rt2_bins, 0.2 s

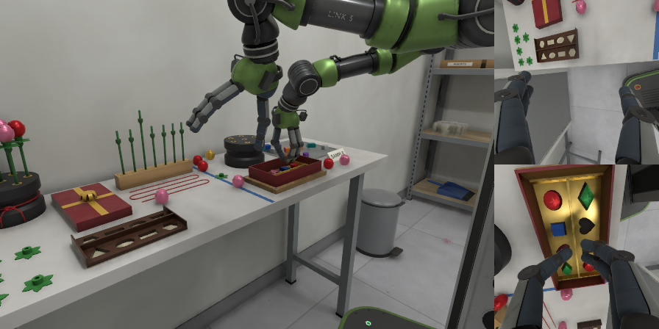R 429 1 70, -8 4 -100, -95 30 8, 12, tips 0 -15 145, 12 14 147, -12 14 147. L 390 352 211, 38 23 -90, -41 -83 -38, 126, tips 0 75 145, 12 -74 147, -12 -74 147. Base. Camera 63 819 334, 50 -81 -31, -85 -52 -1

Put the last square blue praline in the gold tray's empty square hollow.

0 128 128 134 128 128 128 231 128 128 128 128 128 128 128 128 128 128 128 128 128 128 128 0 128 128 128 128 128 128 128 128 128 128 128 128
